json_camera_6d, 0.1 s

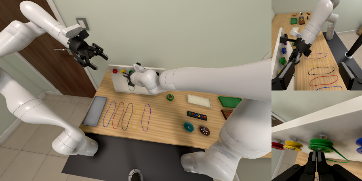R -51 -101 658, -38 -21 90, 86 27 43, 1. L -175 -142 456, 79 57 21, -35 72 -60, 85. Camera 700, 0 -62 -78
{"right": {"position": [-0.051, -0.101, 0.658], "rotation": [0.338, -0.938, -0.078, 0.860, 0.274, 0.431], "gripper": 0.001}, "left": {"position": [-0.175, -0.142, 0.456], "rotation": [0.493, -0.402, -0.772, -0.354, 0.718, -0.600], "gripper": 0.085}}

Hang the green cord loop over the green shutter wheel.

{"right": {"position": [-0.051, -0.101, 0.658], "rotation": [0.338, -0.938, -0.078, 0.860, 0.273, 0.431], "gripper": 0.013}, "left": {"position": [-0.175, -0.142, 0.456], "rotation": [0.493, -0.402, -0.772, -0.354, 0.718, -0.600], "gripper": 0.085}}
